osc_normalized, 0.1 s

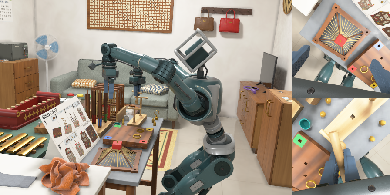R 433 -242 230, 0 0 -100, -57 -82 0, 11. L 460 329 362, 0 0 -100, 48 -88 0, 110. Base. Camera 55 1657 689, 16 -96 -24, -98 -17 5

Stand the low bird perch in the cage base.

[-0.008, 0.143, -0.001, -0.003, -0.001, -0.111, 1.00, 0.000, 0.000, 0.000, 0.000, 0.000, 0.000, -1.00, 0.000, 0.000, 0.000]
